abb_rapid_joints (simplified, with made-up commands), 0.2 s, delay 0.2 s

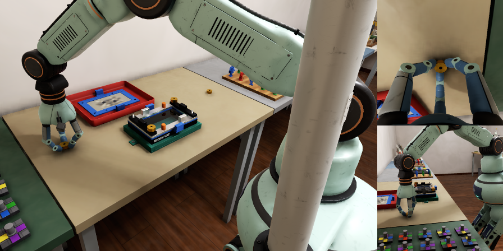R joints -28 54 69 -5 50 -15, 533 299 16, 0 0 -100, 70 71 0, 19, tips 0 -17 146, 16 9 146, -15 8 146. Torso joints 268. Base. Camera -133 478 509, 57 -61 -55, -69 -72 8
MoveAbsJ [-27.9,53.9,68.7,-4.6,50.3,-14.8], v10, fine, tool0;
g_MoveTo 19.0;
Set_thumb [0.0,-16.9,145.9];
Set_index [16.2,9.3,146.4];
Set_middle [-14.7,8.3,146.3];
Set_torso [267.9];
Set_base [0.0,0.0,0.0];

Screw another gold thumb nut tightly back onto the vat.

MoveAbsJ [-27.9,52.0,69.2,-4.6,51.7,-17.4], v100, fine, tool0;
g_MoveTo 4.3;
Set_thumb [0.0,-5.1,139.7];
Set_index [-0.2,-0.4,137.0];
Set_middle [1.4,-1.0,137.0];
